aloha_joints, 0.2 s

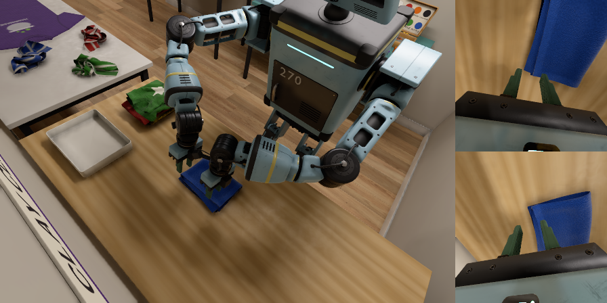R joints 106 25 -114 85 -95 62 -27, 541 -143 101, 14 0 -99, -99 0 -14, 36. L joints 84 7 -80 71 61 -85 -28, 537 4 103, 13 -1 -99, -99 0 -13, 36. Torso joints 483. Base. Camera 857 271 844, -51 -37 -78, -68 73 10
[1.461, 0.127, -1.401, 1.246, 1.063, -1.491, -0.481, 0.33, 1.844, 0.443, -1.996, 1.489, -1.665, 1.080, -0.479, 0.33, 0.483, 0.000, 0.000, 0.000]

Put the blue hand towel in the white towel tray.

[1.431, 0.180, -1.414, 1.404, 1.020, -1.507, -0.381, 0.38, 1.856, 0.483, -2.020, 1.628, -1.747, 1.064, -0.355, 0.39, 0.483, 0.000, 0.000, 0.000]
